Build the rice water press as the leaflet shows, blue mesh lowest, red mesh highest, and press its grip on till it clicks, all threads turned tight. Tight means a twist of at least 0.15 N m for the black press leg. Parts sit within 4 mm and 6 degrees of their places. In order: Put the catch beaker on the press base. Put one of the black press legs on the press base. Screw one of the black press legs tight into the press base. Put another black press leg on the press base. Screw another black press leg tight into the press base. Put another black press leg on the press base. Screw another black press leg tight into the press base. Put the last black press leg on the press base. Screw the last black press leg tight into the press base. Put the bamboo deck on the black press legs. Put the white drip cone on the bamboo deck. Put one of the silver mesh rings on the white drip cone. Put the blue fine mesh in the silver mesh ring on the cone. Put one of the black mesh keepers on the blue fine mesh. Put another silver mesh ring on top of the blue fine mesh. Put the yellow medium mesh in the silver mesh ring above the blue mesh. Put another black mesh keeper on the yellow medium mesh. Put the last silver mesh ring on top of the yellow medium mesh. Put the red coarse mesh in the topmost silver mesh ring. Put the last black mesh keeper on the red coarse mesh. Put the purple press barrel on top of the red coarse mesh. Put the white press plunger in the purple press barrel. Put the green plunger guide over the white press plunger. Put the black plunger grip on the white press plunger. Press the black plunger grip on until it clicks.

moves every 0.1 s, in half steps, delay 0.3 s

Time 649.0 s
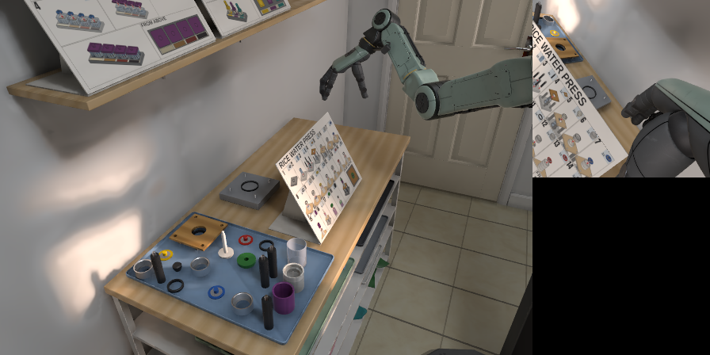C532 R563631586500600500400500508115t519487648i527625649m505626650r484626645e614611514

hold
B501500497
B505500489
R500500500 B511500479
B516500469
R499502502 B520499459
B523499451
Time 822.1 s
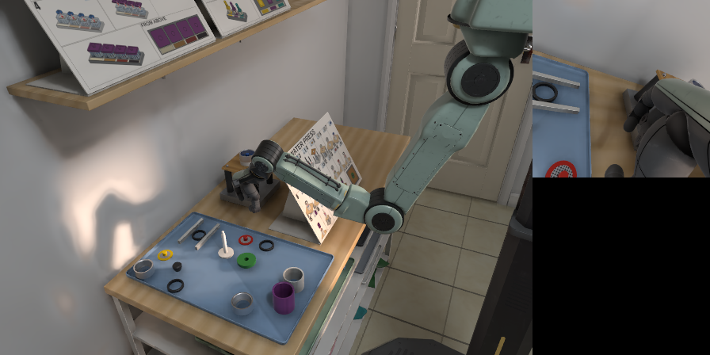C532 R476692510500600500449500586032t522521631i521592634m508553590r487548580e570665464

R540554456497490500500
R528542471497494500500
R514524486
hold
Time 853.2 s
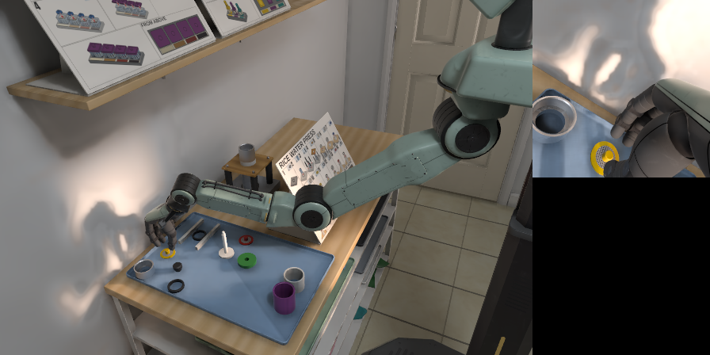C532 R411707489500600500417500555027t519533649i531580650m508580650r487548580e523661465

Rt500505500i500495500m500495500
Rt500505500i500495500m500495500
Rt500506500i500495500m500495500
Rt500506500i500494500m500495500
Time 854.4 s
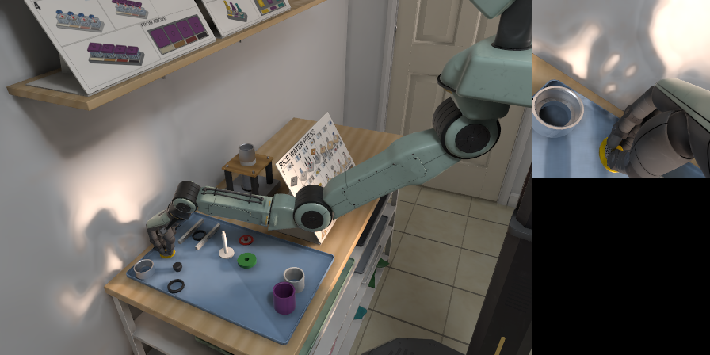C532 R410712489500600500417500555004t519545649i531565650m508570650r487548578e523661464

Rr500500497
R500496500r500501497
R500488500
R500480500
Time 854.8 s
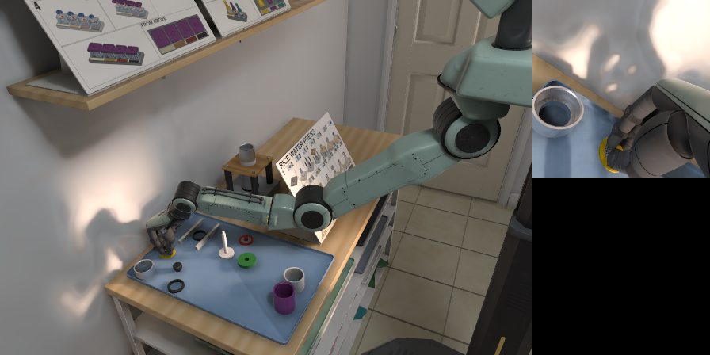C532 R411712489500600500417500555003t520545649i531565650m508570650r487548573e523661464

R500478500t500508498r500501498
R500486500
hold
hold
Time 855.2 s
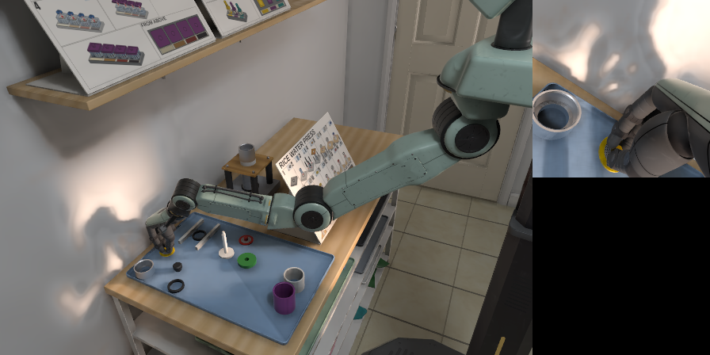C532 R411709489500600500417500555003t520545649i531565650m508570650r487549571e523661464

R510476507
R524450515500500503500
R543442528
R557444539503502503500
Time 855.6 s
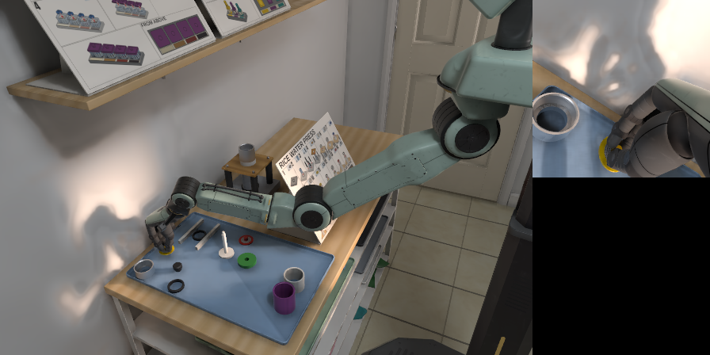C532 R411708489500600500417500555003t520545649i531565650m508570650r487550569e523661464

R566444547503504503500t499507498r500501500
R571446547501504501500
R573448549501504501500
R573448551503504503500
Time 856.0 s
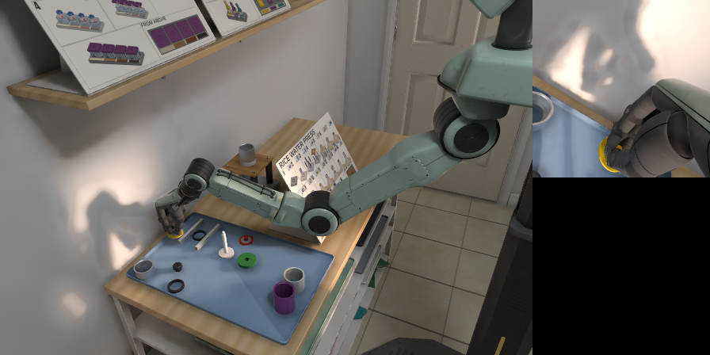C532 R421695496497600502417496556003t520545649i531565650m508570650r487550569e529667467

R571446553
R570446554503504500500
R564446557
R563448559501502499500
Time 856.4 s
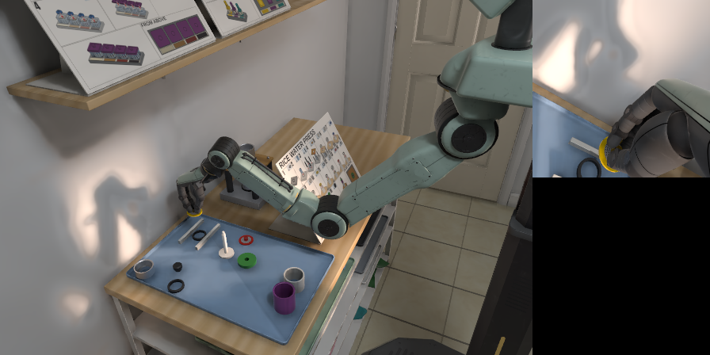C532 R436683507494600503419493558003t520545649i531565650m508570650r487551569e536674471

R560446564
R557448567499502499500
R553450574
R549454579
